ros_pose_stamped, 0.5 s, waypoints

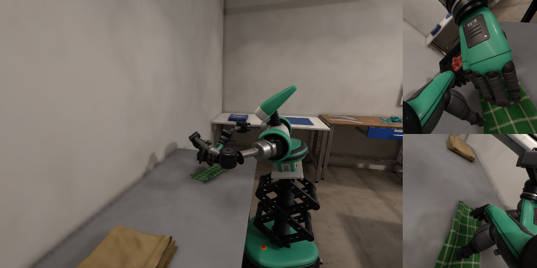R 439 163 87, 1 3 -100, 49 87 3, 94, tips 15 -8 124, 21 102 126, 4 101 125, -13 102 121, -28 99 105. L 540 156 90, 1 3 -100, 9 100 3, 94, tips 14 8 124, 21 -101 125, 4 -101 125, -13 -102 121, -28 -101 104. Base. Camera 23 1377 681, 38 -88 -29, -92 -40 -1
right_pose: {position: {x: 0.4386, y: 0.1632, z: 0.0870}, orientation: {x: 0.252, y: 0.968, z: 0.015, w: 0.001}}
right_gripper: {position: 0.0942}
right_thumb: {thumb_x: 0.0151, thumb_y: -0.0079, thumb_z: 0.1243}
right_index: {index_x: 0.0213, index_y: 0.1015, index_z: 0.1256}
right_middle: {middle_x: 0.0039, middle_y: 0.1012, middle_z: 0.1254}
right_ring: {ring_x: -0.0126, ring_y: 0.1017, ring_z: 0.1215}
right_little: {little_x: -0.0275, little_y: 0.0991, little_z: 0.1050}
left_pose: {position: {x: 0.5399, y: 0.1556, z: 0.0903}, orientation: {x: 0.044, y: 0.999, z: 0.017, w: 0.002}}
left_gripper: {position: 0.0938}
left_thumb: {thumb_x: 0.0145, thumb_y: 0.0077, thumb_z: 0.1243}
left_index: {index_x: 0.0211, index_y: -0.1012, index_z: 0.1251}
left_middle: {middle_x: 0.0041, middle_y: -0.1008, middle_z: 0.1253}
left_ring: {ring_x: -0.0128, ring_y: -0.1017, ring_z: 0.1214}
left_little: {little_x: -0.0275, little_y: -0.1010, little_z: 0.1041}
base: {forward: 0.0000, left: 0.0000, turn_left: 0.000}

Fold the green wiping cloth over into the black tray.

right_pose: {position: {x: 0.4415, y: 0.1726, z: 0.0565}, orientation: {x: 0.164, y: 0.986, z: 0.007, w: -0.004}}
right_thumb: {thumb_x: 0.0152, thumb_y: -0.0079, thumb_z: 0.1245}
right_middle: {middle_x: 0.0040, middle_y: 0.1014, middle_z: 0.1254}
right_ring: {ring_x: -0.0126, ring_y: 0.1016, ring_z: 0.1220}
right_little: {little_x: -0.0283, little_y: 0.1013, little_z: 0.1039}
left_pose: {position: {x: 0.5342, y: 0.1370, z: 0.0531}, orientation: {x: 0.166, y: 0.986, z: 0.000, w: 0.001}}
left_gripper: {position: 0.0934}
left_thumb: {thumb_x: 0.0145, thumb_y: 0.0078, thumb_z: 0.1248}
left_index: {index_x: 0.0211, index_y: -0.1013, index_z: 0.1251}
left_middle: {middle_x: 0.0041, middle_y: -0.1010, middle_z: 0.1253}
left_ring: {ring_x: -0.0127, ring_y: -0.1021, ring_z: 0.1220}
left_little: {little_x: -0.0274, little_y: -0.1012, little_z: 0.1044}
base: {forward: 0.0000, left: -0.0001, turn_left: 0.000}
